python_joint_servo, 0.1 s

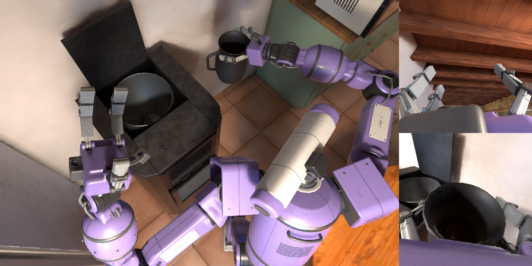R joints 109 46 -70 100 -113 27 31, 629 228 1258, 41 84 -35, 90 -44 0, 119. L joints -46 50 127 120 71 26 116, 17 413 1765, 27 -33 90, -90 -42 11, 128. Torso joints 484. Camera -160 255 2143, 41 6 -91, 9 -100 -2
right.servo_j([1.894, 0.809, -1.226, 1.746, -1.970, 0.478, 0.540])
right.gripper.move(0.119)
left.servo_j([-0.803, 0.869, 2.225, 2.086, 1.236, 0.453, 2.030])
left.gripper.move(0.128)
torso.move(0.484)

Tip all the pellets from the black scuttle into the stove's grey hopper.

right.servo_j([1.981, 0.761, -1.214, 1.702, -1.853, 0.504, 0.483])
right.gripper.move(0.098)
left.servo_j([-0.804, 0.866, 2.223, 2.088, 1.235, 0.455, 2.032])
torso.move(0.485)
